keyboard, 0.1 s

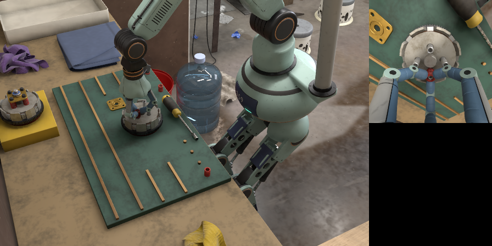R -148 852 991, 0 100 0, 64 0 -76, 13, tips 0 -15 131, 13 6 132, -13 7 131. Base. Camera 940, 0 67 74, 100 0 0

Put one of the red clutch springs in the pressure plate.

> x13 thumb 0 -1 2 index 2 2 1 middle -2 1 1
